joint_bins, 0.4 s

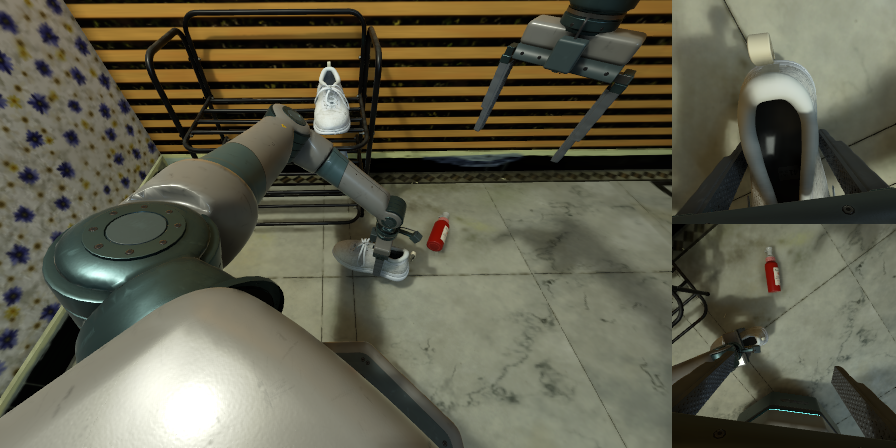R joints 110 -3 -91 62 -72 97 -114, 639 107 607, 0 0 -100, 0 -100 0, 128. L joints 72 41 -115 95 69 -55 0, 544 268 95, 1 0 -100, -90 -44 -1, 88. Torso joints 159. Camera 109 54 878, 45 44 -78, 70 -72 0

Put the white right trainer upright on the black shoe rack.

128 128 128 128 128 128 128 255 146 161 133 165 133 110 181 156 127
